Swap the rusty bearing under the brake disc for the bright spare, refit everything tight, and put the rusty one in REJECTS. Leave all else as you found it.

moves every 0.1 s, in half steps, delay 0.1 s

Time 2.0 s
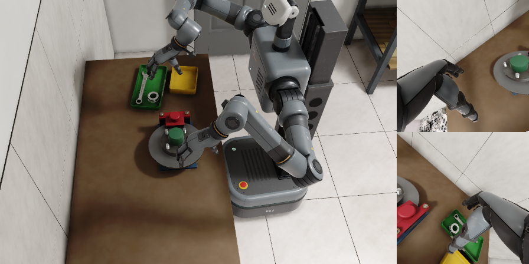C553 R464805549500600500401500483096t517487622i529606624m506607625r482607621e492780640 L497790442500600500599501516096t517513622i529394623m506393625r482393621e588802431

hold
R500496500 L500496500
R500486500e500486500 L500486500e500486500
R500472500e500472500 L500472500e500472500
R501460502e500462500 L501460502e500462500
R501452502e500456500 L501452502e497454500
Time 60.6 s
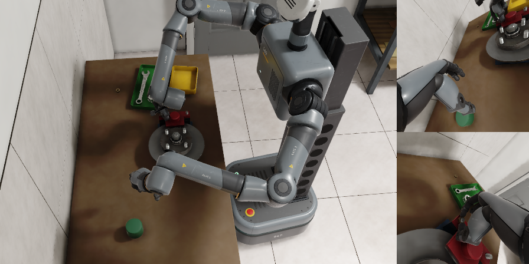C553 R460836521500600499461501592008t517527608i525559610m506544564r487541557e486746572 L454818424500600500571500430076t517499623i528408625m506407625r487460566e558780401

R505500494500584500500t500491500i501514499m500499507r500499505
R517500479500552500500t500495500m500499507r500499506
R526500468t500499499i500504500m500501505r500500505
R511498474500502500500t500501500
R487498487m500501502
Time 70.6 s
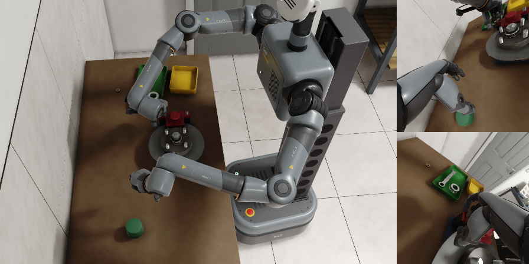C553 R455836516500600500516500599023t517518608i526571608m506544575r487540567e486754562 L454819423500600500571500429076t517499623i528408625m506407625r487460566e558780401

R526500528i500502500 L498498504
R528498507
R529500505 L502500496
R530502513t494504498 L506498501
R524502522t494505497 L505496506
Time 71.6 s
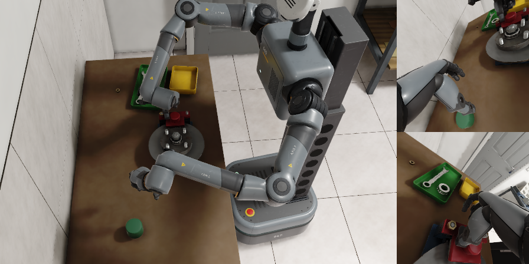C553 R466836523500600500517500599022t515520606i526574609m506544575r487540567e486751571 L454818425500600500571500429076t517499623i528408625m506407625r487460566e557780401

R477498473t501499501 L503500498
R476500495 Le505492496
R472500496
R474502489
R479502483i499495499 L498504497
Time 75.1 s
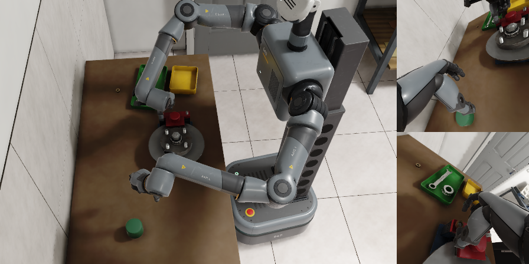C553 R462836524500600500516500599026t518517608i526574608m506544575r487540567e485750571 L454819423500600500571500429076t517499623i528408625m506407625r487460566e558779401

Rt500503499
Rt502503499
R496500501500502500500t503503499 L499500498
Rt504503499 L500500497
R502500506
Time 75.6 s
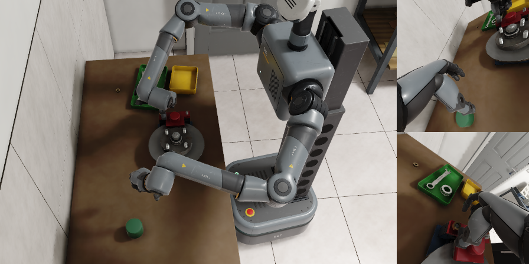C553 R463836525500600500516500599024t515518608i526574608m506544575r487540567e486750572 L454819424500600500571500429076t517499623i528408625m506407625r487460566e557779401

R509500511t504503499
R515500506t504502499
R518500494
R503500458t501500501
R485498428t499498501 L500500500
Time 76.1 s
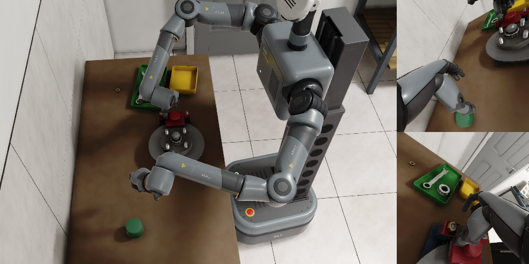C553 R466836526500600500517500599022t519521606i526574608m506544575r487540567e486750573 L454818424500600500571500429076t517499623i528408625m506407625r487460566e557779401

R477498444t498498501
R478500474 L502500499
R478500494 L500498503
R475500497i500497500
R477502490
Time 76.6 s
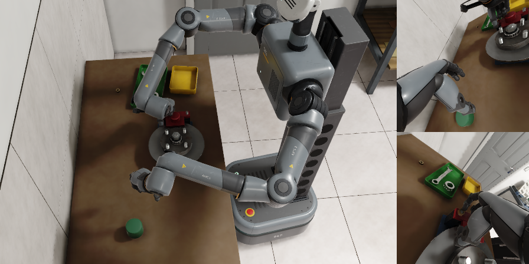C553 R461835515500600500517500598025t518519607i527578609m506544575r487540567e486753563 L454818424500600500571500429076t517499623i528408625m506407625r487460566e557779401

R482502483i500495500 L499504496
R481502489i500494500
R485502504i500495499
R509500531i500499500
R533498550i500501500
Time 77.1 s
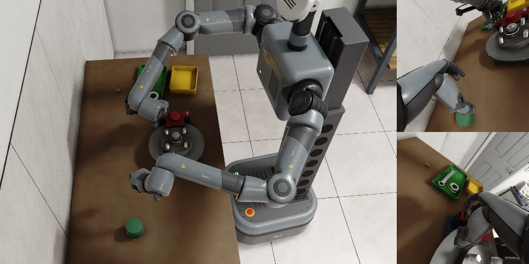C553 R456835513500600500517500599023t517518608i526572609m506544575r487540567e486754560 L454819423500600500571500429076t517499623i528408625m506407625r487460566e557779401

R528498537i500502500
R510500513
hold
hold
R500502500502480499500t500503500i500497500
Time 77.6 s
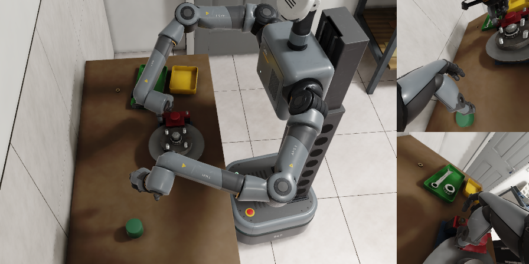C553 R460835520500600500517500599023t517519607i526574609m506544575r487540567e485752567 L454819424500600500571500429076t517499623i528408625m506407625r487460566e557779401

R500502503500458500500t500505500i500495500
R500502503500450500500
R501500502500454500500i500495500
R500500500500472500500t500502500i500495500
R500500500500490500500i500495500
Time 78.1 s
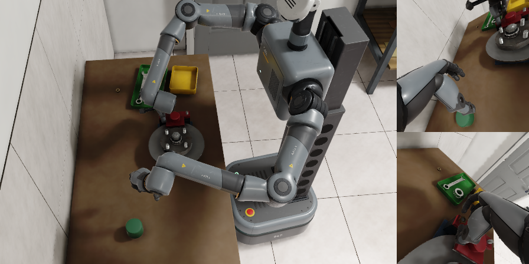C553 R460836521500600500484500599016t517523608i526569609m506544575r487540567e486748569 L454818424500600500571500429076t517499623i528408625m506407625r487460566e557779401

Rt500502500i500495500
Rt500503500i500495500
Rt500504500i500495500
R498500501t500504500i500495500
R500500503t500504500i500495500
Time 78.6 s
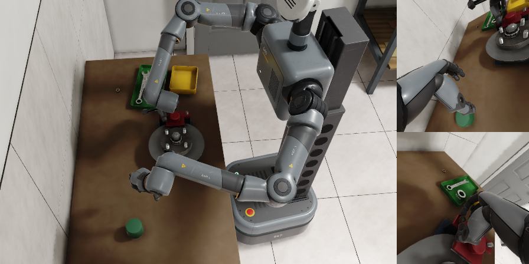C553 R460836521500600500479500598010t518526608i525562609m506544575r487540567e486748569 L454819424500600500571500429076t517499623i528408625m506407625r487460566e557779401

Ri500495500
Rt500503498i500497498m500500499r500500499
Rt501508496i499493495m500500497r500500497
Rt502513494i499489492
Rm500500497r500500497
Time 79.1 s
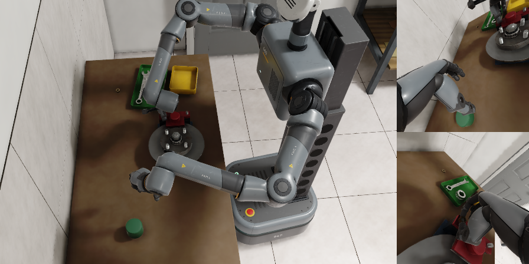C553 R460836521500600500480500598005t517529607i525557608m506544574r487540566e486748569 L454819424500600500571500429076t517499623i528408625m506407625r487460566e557779401

R500500500500496500500t502514495i499488494m500500497r500500497
R500498503499472498500m500500497r500500497
R498496504499448498500m500500497r500500497
R500496503500456500500i499488493m500500497r500500497
R500494503500476500500
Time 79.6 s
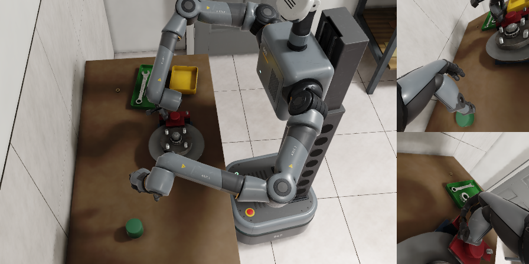C553 R460836521501600500461500592003t516531607i525556608m506544569r487540561e486745572 L454819424500600500571500429076t517499623i528408625m506407625r487460566e557779401

R500490503500490500500t504513494m500500497r500501498
R500488500
R501488502
R500490500m500501498r500501499
hold
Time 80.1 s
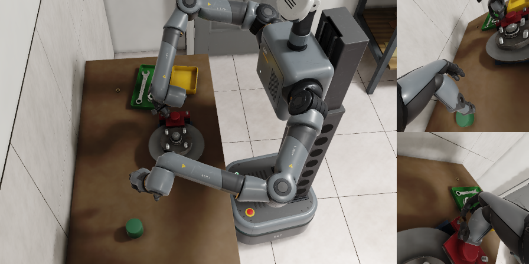C553 R460834521501600500450500587003t516531607i525556608m506544565r487541558e487742574 L454819424500600500571500429076t517499623i528408625m506407625r487460566e557779401

hold
hold
R500476500 L508498524500506500500t500493500i500505500m500505500
R495454504500498500500 L517496552500514500500t500488500i499510500m500511500
R469458522500486500500 L528492579500522500500t500487500i499511500m500512500
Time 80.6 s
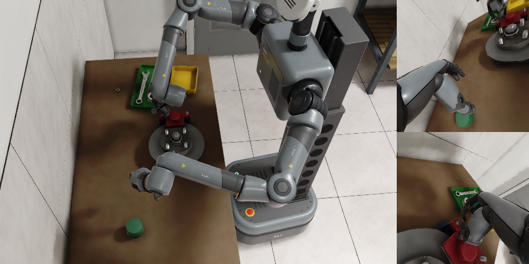C553 R460831521501600500450500587003t516531607i525556608m506545564r487542557e487741574 L454819426500600500569500428074t517498623i528409625m506408625r487460566e558779401

R440478541500476500500 L535492602500528500500t500490500i499511500m500511500
R416506554500474500500 L536492616500532500500t500489500i500504500m500505499r500500499
R403528561500476500500 L537494618502534499500t500501500m500502500r500500501
R399540562498476501500 L537492618502534499500t500499500i500502500m500502500r500500501
R397542563498476501500 L538492619500534500500t501484497i499512498m500511498r500500499
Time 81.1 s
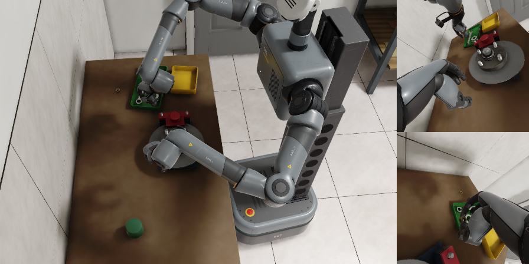C553 R443828532501600500435500576003t516531607i525556608m506545564r487542557e489739584 L464817453500600500548500412045t517482624i526421625m506422624r487460566e556782402

R400540564498476501500 L540492618500532500500t500499500i500502500m500501500r500500499e466508521
R400542564500476503500 L539496614502530499500r500500499e463508524
R405546560501476502500 L533512598502532499500r500500501
R411552555500476500500t505513495r500501499 L527532578502532499500
R438562537498480501500 L514544542503522500500
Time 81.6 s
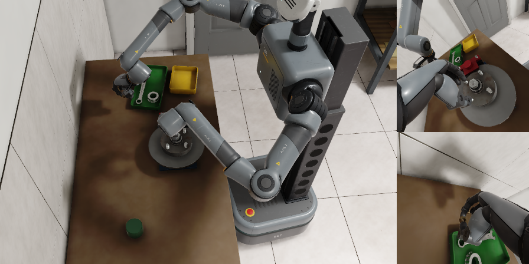C553 R415839549501600500420500560003t516531607i525556608m506545564r487542557e488748590 L474817483500600499519499402042t517482623i526423625m506423625r487460566e547785409

R467568520500484503500 L505546514501510502500
R489562506500490503500 L502538499
R499552498e495526481 L500526497
R502540499 L500512500
R502528499
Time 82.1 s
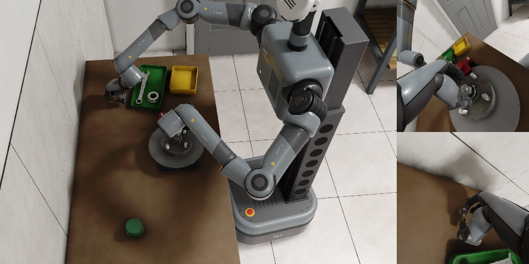C553 R406855554500600500413500549004t517531607i525556608m506545564r486543556e487759588 L476827489500600500509500400044t517483624i526423625m506423625r487460567e546789412

R502514499
R500504500
hold
hold
R500502500t503510496i499490494 L499504498t500496500i500503500m500503500
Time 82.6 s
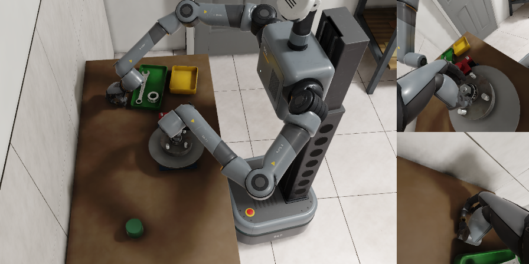C553 R406859554500600500413500549003t517531607i525556608m506545564r486543556e487761586 L476827489499600500509500400044t517483624i526423625m506423625r487460567e546789412

Rt501503499i500496498 Lt500494500i499506500m500505500
R500500500t500499500i500501500 Lm500505500
R500498500t500499500i500501500 Lt500495500i499506500m500505500
R500498500t500498500i500501500 L498500501t500496500i499506500m500505500
R500492500t500497500i500502500 Lt500496500i499506500m500505500
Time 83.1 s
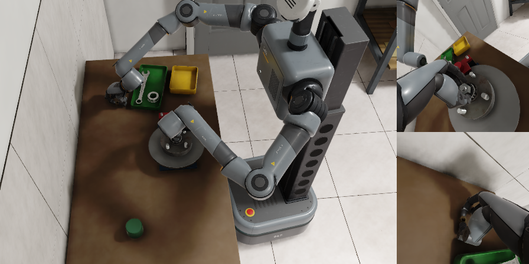C553 R406859554500600500413500549006t516529607i525559609m506545564r486543556e487761586 L476828489500600500509500400031t517477624i526430625m506429625r487460567e546790412

R500474500t501494500i501507500m500500502r500499502 L500500500t500496500i499506500m500505500
R500456500t501491500i501512499m500499505r500499505 Lt500496500i500501500m500505500
R504440499t501495500i501509500m500498507r500499505 Lt500501500m500505500
R510432503t500500501i500504500m500499507r500499505 Lt501492498i499507498m500504498r500500499
R526424505t500503500m500500506r500499505 Lt502476492i499516495m500511495r500500497
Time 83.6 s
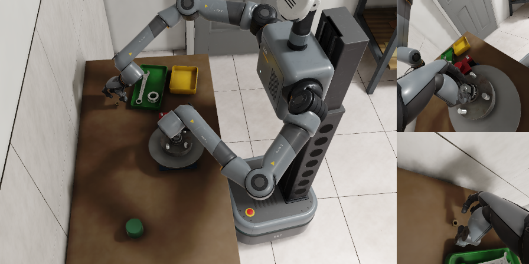C553 R407848554500600500413500549019t517521607i526569609m506543569r487542561e487755589 L475828489499600500509500400025t517475624i525433625m506434625r487460567e546790412

R545420506r500499504 Lt504462484i498523492m500517491
R560424507r500499503 Lt505459481i498524491m500519491r500500497
R567430509m500500501r500499502 Lt504467487i498520493m500515494r500500497
R564438511 Lt506464484i498522492m500516492r500500497
R554448509r500500501 Lt507461481i498524491m500518491r500500497
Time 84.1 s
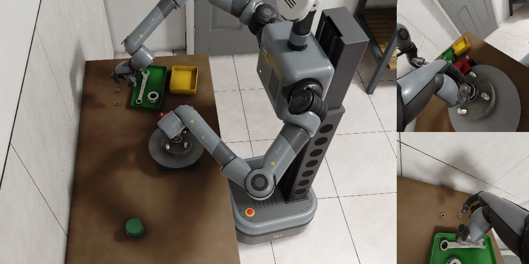C553 R421828556499600500413499549016t517524607i526569609m506544574r487540566e494740602 L475828489500600500509500400020t515472623i525435625m506436624r487460562e546790412

R539462505 Lt508459479i498525490m500519490r500500497
R527474502
R514488502 Lt507463483i498523491m500518492r500499497
Lt506469487i498520493m500515493
Lt506471489i498519494m500514494
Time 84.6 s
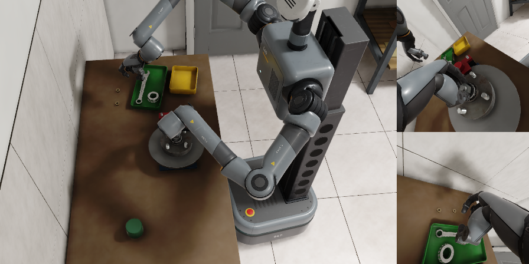C553 R429820557500600500413500549016t517524607i526569609m506544574r487540567e500734609 L475828489500600500509500400020t516472623i525435625m506436624r487459558e546790412

Lr500499499
hold
Rt500498504i500504506m500500505
Rt499488512i501515514m500506523
Rt499474515i502529515m500529543
Rt500469511i503531508m500554544
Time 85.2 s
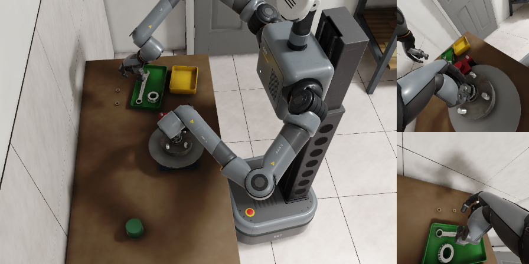C553 R428821557500600500413500549028t517517615i527579620m506545589r487540567e500734609 L475828489500600500509500400020t516472623i525435625m506436624r487458557e546790412

Rt501476504m500552527
Ri501509498m500539507
Rt500495498
Rm500508499
Rt500498499 L503500500500494500500
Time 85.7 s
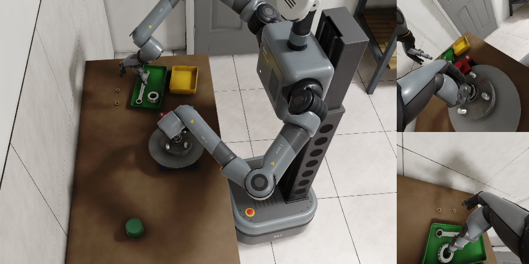C553 R428821557500600500413500549096t517489622i529604624m506605625r487540567e500734609 L475828489500600500509500400020t516472623i525435625m506436624r487458557e546790412

L500500500499464498500
L500500500499434498500t507468487i498519493r500499500
L503500500500420500500t508464484i498522491m500514493
L503500500500416500500t508460481i498524490m500516492
L502500503500416500500t508459479i498525489m500517491
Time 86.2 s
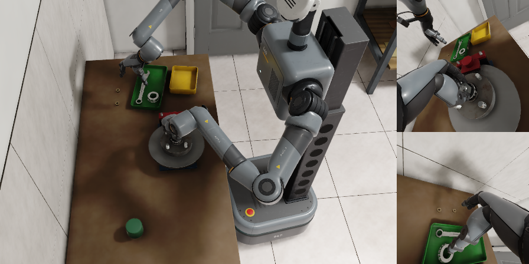C553 R429821557500600500413500549096t517487622i529603624m506607625r487540567e500734609 L475828489500600500555500416019t516472623i525435625m506437624r486457557e552791409

L502500503500416500500
L502498503500416500500
L501498504500416500500
L501498504500416500500
L501498504500422500500
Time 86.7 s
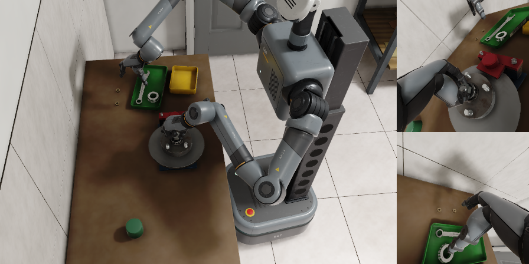C553 R429821557500600500413500549096t517487622i529603624m506607625r487540567e500734609 L475828488500600500598500480019t515471623i525435625m506437624r486457557e555801413

L498498504500452500500
L498498504500482500500
Lt511459480
hold
hold
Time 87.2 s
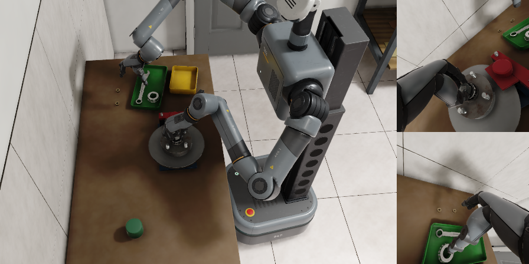C553 R429821557500600500413500549096t517487622i529603624m506607625r487540567e500734609 L475828488500600500600500510019t515471623i525435625m506437624r486457557e552806420

hold
hold
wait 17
Lt510460480i498524490m500516492
Lt505479494i499512497m500508497
L499496506500506500500t499500500i500500501m500499500
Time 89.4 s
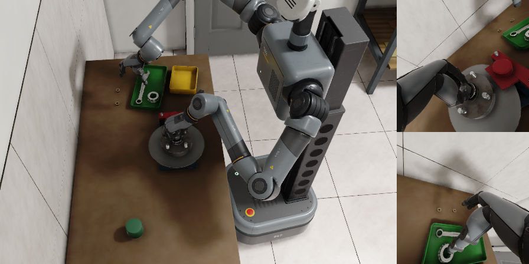C553 R429821557500600500413500549096t517487622i529604624m506607625r487540567e500734609 L475828488500600500600500509019t516472623i525435625m506437624r486457557e552806420

L498496504500540500500t500501500i500499500
L503498508500568500500t500501500i500499500m500498500
L526496528500552500500t501501499i500498499m500498499
L547496545t501502499i500497499m500498499
L540498522t501508500i501492499m500496499r500502504
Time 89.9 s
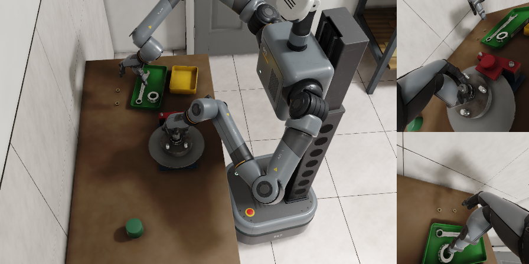C553 R428821557500600500413500549096t517487622i529604624m506607625r487540567e500734609 L478828492500600500597500475028t516474623i525433625m506426626r486457557e555802415

L518500481t501512501i501487500m500493498r500502506
L500500447t500513501i501487500m500489498r500502507
L493502428m500493498r500501505
R500498493 L503502435t500505500r500501504
L514502446m500503500
